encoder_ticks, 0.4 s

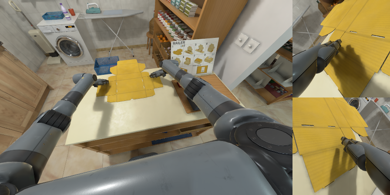R joints 55 26 -41 31 73 -49 -34, 724 -264 842, -10 -6 -99, 82 56 -12, 29, tips 58 103 74, 33 143 96, 6 154 100, -22 144 97. L joints 48 26 -36 43 56 -48 -15, 725 250 840, -9 4 -100, -90 42 10, 29, tips 58 -103 74, 33 -143 96, 6 -154 101, -22 -144 97. Torso joints 745. Base. Head -12 55. Camera 120 -15 1489, 56 -12 -82, -21 -98 0
2675,2344,1579,2402,2874,1486,1661,29,58,103,74,33,143,96,6,154,100,-22,144,97,2595,2346,1639,2538,2690,1499,1878,29,58,-103,74,33,-143,96,6,-154,101,-22,-144,97,745,0,0,2048,1912,2673

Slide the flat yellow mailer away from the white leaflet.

2669,2347,1576,2417,2865,1483,1674,28,58,103,74,33,143,96,6,152,102,-22,144,97,2591,2347,1638,2547,2684,1496,1887,28,58,-103,74,33,-143,96,6,-151,102,-22,-143,98,745,0,0,2048,1910,2672
